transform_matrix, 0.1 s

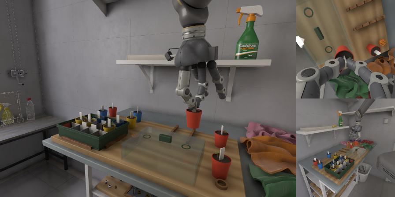R 637 66 202, 16 3 -99, 96 22 16, 0, tips 0 -12 175, 30 104 172, 0 9 177, -30 105 172. Base. Camera 326 -269 294, 42 89 -19, 91 -42 3
matrix: -0.219 0.963 0.156 0.637 0.976 0.216 0.033 0.066 -0.002 0.159 -0.987 0.202; gripper: 0.000; thumb: 0.000 -0.012 0.175; index: 0.030 0.104 0.172; middle: 0.000 0.009 0.177; ring: -0.030 0.105 0.172
base: 0.000 0.000 0.000

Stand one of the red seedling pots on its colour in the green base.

matrix: -0.303 0.942 0.144 0.586 0.953 0.300 0.045 0.104 0.000 0.151 -0.989 0.202; thumb: 0.000 -0.003 0.171; index: 0.030 0.102 0.174; middle: 0.000 -0.007 0.170; ring: -0.030 0.099 0.175
